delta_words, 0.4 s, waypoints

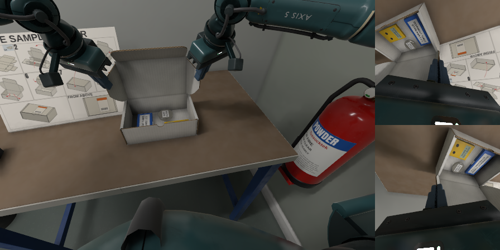R 37 228 443, -23 90 37, -76 7 -64, 2. L -230 230 396, 9 90 42, -93 -6 35, 3. Base. Head -11 45. Camera 1206, 0 70 71, 100 0 0

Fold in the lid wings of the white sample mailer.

R left 15 down 5 near 15 tipaway 2 cw 18 tipleft 3 open 2 L right 20 down 6 near 10 tipaway 4 ccw 18 tipright 3 open 3 B500500500
